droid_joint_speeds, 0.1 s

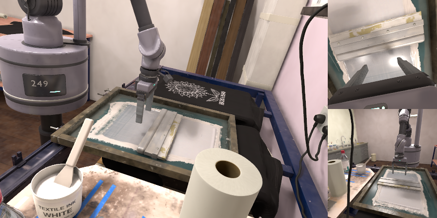R joints -49 51 102 -7 31 -12, 334 353 1046, 0 0 -100, 80 -60 0, 100. Torso joints 386. Camera 1062 75 1469, -80 40 -45, 37 92 15

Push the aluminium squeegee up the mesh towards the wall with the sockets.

[0.00, 0.00, 0.00, 0.00, 0.00, 0.00, 0.09, 0.000]
